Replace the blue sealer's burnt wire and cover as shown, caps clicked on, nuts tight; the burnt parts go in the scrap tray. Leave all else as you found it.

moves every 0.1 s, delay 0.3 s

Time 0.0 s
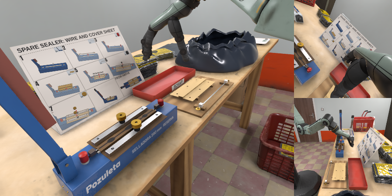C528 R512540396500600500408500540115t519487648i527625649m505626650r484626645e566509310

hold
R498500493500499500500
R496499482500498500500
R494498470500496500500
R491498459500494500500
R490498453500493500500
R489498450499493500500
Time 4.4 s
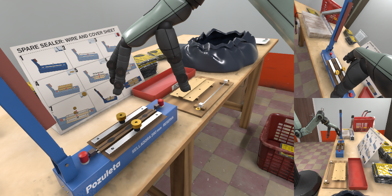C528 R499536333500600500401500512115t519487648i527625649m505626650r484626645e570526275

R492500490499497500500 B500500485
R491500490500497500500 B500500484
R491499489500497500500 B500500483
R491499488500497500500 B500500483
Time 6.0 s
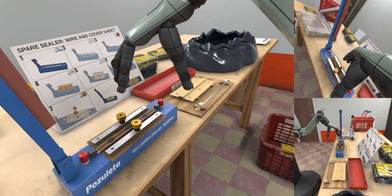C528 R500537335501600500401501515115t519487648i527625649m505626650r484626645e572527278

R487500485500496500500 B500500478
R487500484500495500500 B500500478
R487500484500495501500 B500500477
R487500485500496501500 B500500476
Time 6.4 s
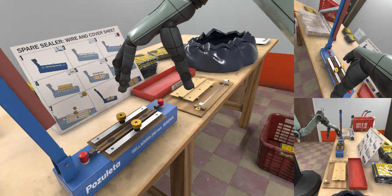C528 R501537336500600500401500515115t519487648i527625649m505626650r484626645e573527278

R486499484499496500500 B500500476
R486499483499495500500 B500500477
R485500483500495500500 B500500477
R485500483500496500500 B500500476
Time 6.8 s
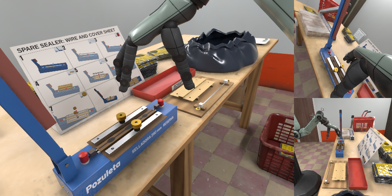C528 R501537336500600501401500516115t519487648i527625649m505626650r484626645e575527279

R486500483500496501500 B500500475
R487500484500495501500 B500500475
R486500483500495500500 B500500475
R485500483499495500500 B500500475
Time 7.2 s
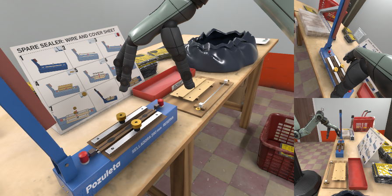C528 R501537337501600500401501516115t519487648i527625649m505626650r484626645e575527280

R485500482499495500500 B500500475
R485500482500495500500 B500500475
R484500482500495501500 B500500475
R485500483500495501500 B500500475
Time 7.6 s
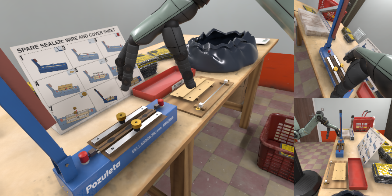C528 R502537337500600500401500516115t519487648i527625649m505626650r484626645e576527281

R485500483500495500500 B500500475
R485500482500496500500 B500500475
R485500482499496500500 B500500475
R485500482499495501500 B500500475
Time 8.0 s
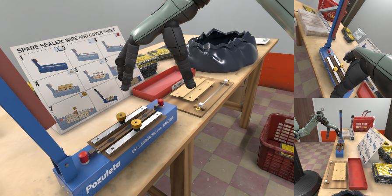C528 R502537337500600500401500516115t519487648i527625649m505626650r484626645e577527281

R484499482500495501500 B500500475
R485500482500495500500 B500500475
R485500483500495500500 B500500475
R485500483500495500500 B500500475
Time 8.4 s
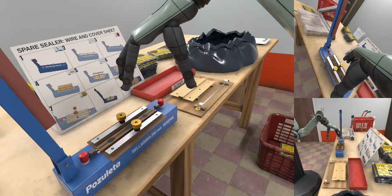C528 R502537338500600500401500517115t519487648i527625649m505626650r484626645e578527282

R484500483500495501500 B500500475
R485500483499495501500 B500500475
R485500482499495500500 B500500475
R485499482500495500500 B500500475
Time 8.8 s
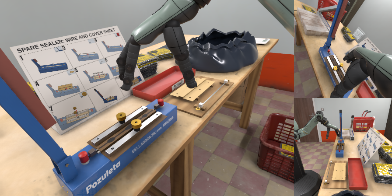C528 R503537338501600500401501517115t519487648i527625649m505626650r484626645e579527283

R485500483500495500500 B500500476
R485500483500496501500 B500500476
R485500483500496501500 B500500476
R485500483500495500500 B500500476
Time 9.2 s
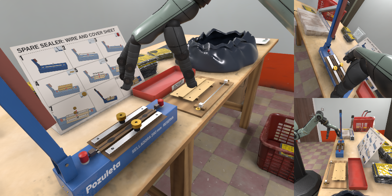C528 R503537338501600500401500517115t519487648i527625649m505626650r484626645e580526283

R485500483499495500500 B500500477
R485500483499495500500 B500500477
R486500483500495500500 B500500477
R486500484500496501500 B500500477
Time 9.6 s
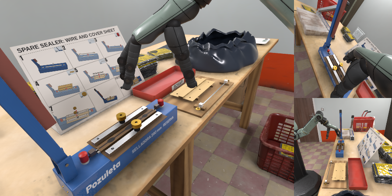C528 R503537338500600501401500517115t519487648i527625649m505626650r484626645e581526284

R486499484500496501500 B500500478
R486500484500495500500 B500500478
R486500485500496500500 B500500478
R487500485499496500500 B500500479
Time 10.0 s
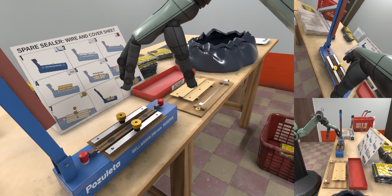C528 R503537338500600500402500517115t519487648i527625649m505626650r484626645e582526284

R487500484499496501500 B500500480
R487500485500496501500 B500500480
R487499486500496500500 B500500480
R488499486500496500500 B500500480
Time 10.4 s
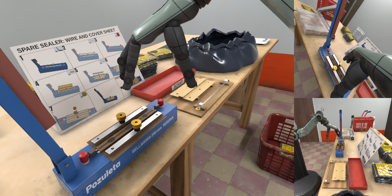C528 R503537338501600500402501517115t519487648i527625649m505626650r484626645e582526285

R488500486500496500500 B500500480
R488500486500496500500 B500500481
R488500487500496501500 B500500482
R488500487500496501500 B500500482
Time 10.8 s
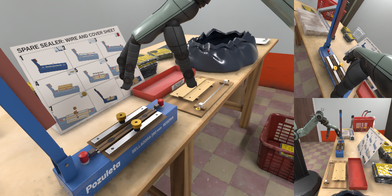C528 R503537338500600500402500517115t519487648i527625649m505626650r484626645e583526285

R489500487499496500500 B500500483
R489500487499497500500 B500500483
R489500488500497500500 B500500484
R490500488500497500500 B500500484
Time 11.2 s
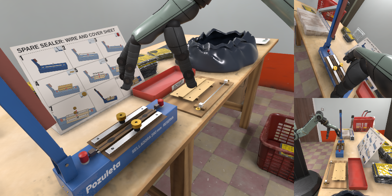C528 R503537338500600501401500517115t519487648i527625649m505626650r484626645e583525285

R490500488500497500500 B500500485
R490500489500497501500 B500500485
R491500490500497501500 B500500486
R491500490500497500500 B500500486
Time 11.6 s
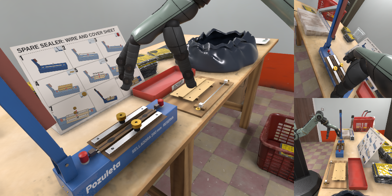C528 R503537338501600500401500517115t519487648i527625649m505626650r484626645e584525285

R491499490500497500500 B500500487
R492499490500497500500 B500500488
R492500491500497500500 B500500488
R492500491 B500500489
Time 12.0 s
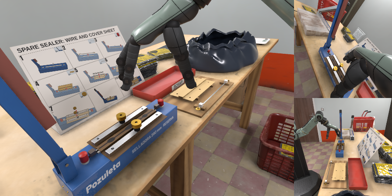C528 R502537338500600500401500517115t519487648i527625649m505626650r484626645e584525285

R493500492499498500500 B500500489
R493500492 B500500490
R493500493500498501500 B500500491
R494500493500497501500 B500500492
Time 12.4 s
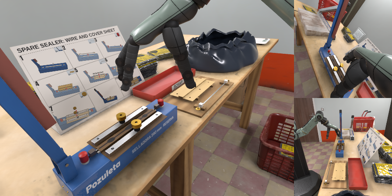C528 R502537337500600500401500517115t519487648i527625649m505626650r484626645e584525285

R495500493500498500500 B500500492
R495500494500499500500 B500500492
R495500494500498500500 B500500493
R495500495 B500500494
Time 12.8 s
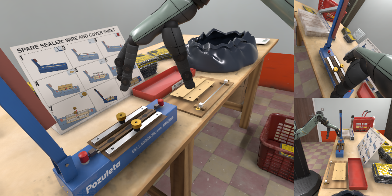C528 R502537337500600500401500516115t519487648i527625649m505626650r484626645e584525286

R496500495500499500500 B500500495
R497500495500499500500 B500500495
R497499496500499500500 B500500496
R497499497500499500500 B500500497
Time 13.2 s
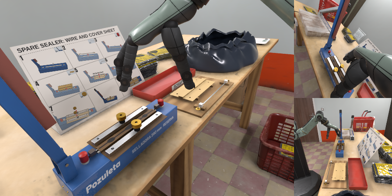C528 R501537337500600500401500516115t519487648i527625649m505626650r484626645e584525286

R497500497500499500500 B500500497
hold
R499500498 B500500498
R498500496500499500500
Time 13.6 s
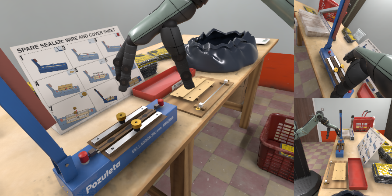C528 R501536336500600500401500515115t519487648i527625649m505626650r484626645e584524286

R487500483500495500500
R485500481500495500500 B502500501
R492500489 B503500501
R498500495 B505500500
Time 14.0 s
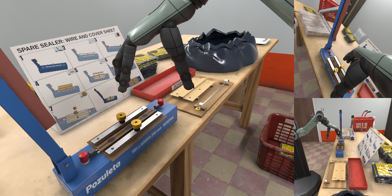C528 R501537336500600500401500515115t519487648i527625649m505626650r484626645e584524285

R499500495 B506500500
R499499493 B508500500
R498500491 B509500500
R497500490 B510500500
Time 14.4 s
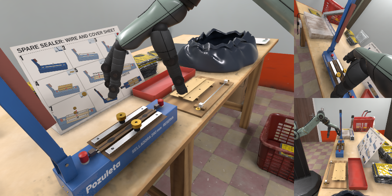C528 R497537331500600500401500511115t519487648i527625649m505626650r484626645e583524285

R497500490 B511500500
R497500489 B513500500
R497500487 B514500500
R496500487 B514500500
